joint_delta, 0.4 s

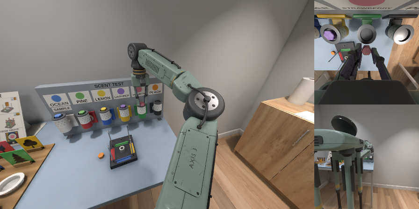R joints 52 117 -77 72 114 -110 28, 759 -105 221, -1 1 -100, -1 -100 -1, 26. Torso joints 545. Base. Camera 242 -28 499, 82 -27 -51, -31 -95 0

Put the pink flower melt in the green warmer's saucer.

R434500465402469497454499 B500500500
